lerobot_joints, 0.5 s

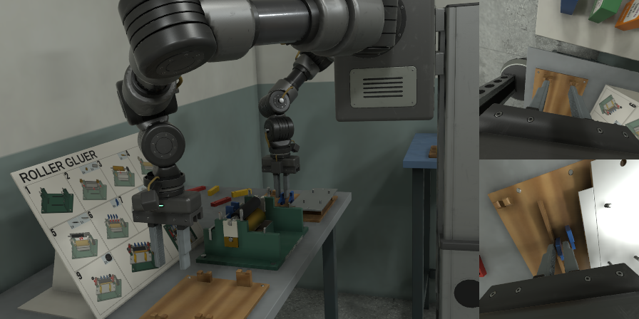R joints 74 59 -118 105 -51 -18 49, 387 -421 43, 0 0 -100, -99 13 0, 16. L joints 95 61 -121 121 -66 -12 52, 390 399 162, 0 0 -100, 100 -9 0, 38. Torso joints 860. Base. Camera -8 1212 527, 30 -93 -21, -95 -29 -7
{"right_j1.pos": 74.4, "right_j2.pos": 58.8, "right_j3.pos": -117.8, "right_j4.pos": 105.0, "right_j5.pos": -51.4, "right_j6.pos": -17.8, "right_j7.pos": 49.4, "right_grip.pos": 15, "left_j1.pos": 94.6, "left_j2.pos": 60.9, "left_j3.pos": -120.6, "left_j4.pos": 121.0, "left_j5.pos": -65.9, "left_j6.pos": -11.6, "left_j7.pos": 52.2, "left_grip.pos": 35, "t1.pos": 860.2, "forward.pos": 0.0, "left.pos": 0.0, "turn_left.pos": 0.0}

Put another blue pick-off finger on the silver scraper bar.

{"right_j1.pos": 76.2, "right_j2.pos": 59.9, "right_j3.pos": -117.2, "right_j4.pos": 107.2, "right_j5.pos": -53.8, "right_j6.pos": -17.6, "right_j7.pos": 50.8, "right_grip.pos": 0, "left_j1.pos": 94.6, "left_j2.pos": 60.9, "left_j3.pos": -120.6, "left_j4.pos": 121.1, "left_j5.pos": -65.9, "left_j6.pos": -11.6, "left_j7.pos": 52.2, "left_grip.pos": 35, "t1.pos": 860.3, "forward.pos": 0.0, "left.pos": 0.0, "turn_left.pos": 0.0}
